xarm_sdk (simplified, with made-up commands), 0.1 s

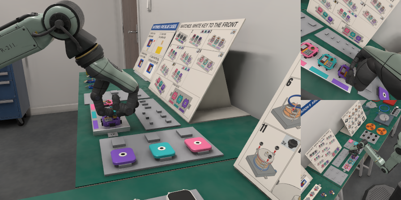R 543 116 830, -16 4 -99, 92 37 -13, 0, tips 22 42 129, 24 67 131, 8 53 84, -13 49 75. Camera 709 -461 1050, -12 95 -28, 99 12 -3
arm.set_servo_cartesian([543.1, 115.9, 830.0, -172.4, -5.6, 111.3])
arm.set_gripper_position(0)
arm.move_thumb(22.0, 42.5, 128.9)
arm.move_index(24.5, 67.5, 131.1)
arm.move_middle(8.3, 52.5, 84.5)
arm.move_ring(-13.3, 48.7, 74.9)

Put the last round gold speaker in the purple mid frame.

arm.set_servo_cartesian([543.1, 115.9, 825.9, -172.3, -5.7, 111.3])
arm.set_gripper_position(1)
arm.move_thumb(22.1, 44.2, 128.2)
arm.move_index(24.7, 65.9, 130.4)
arm.move_middle(8.2, 52.4, 84.9)
arm.move_ring(-13.3, 48.7, 74.8)
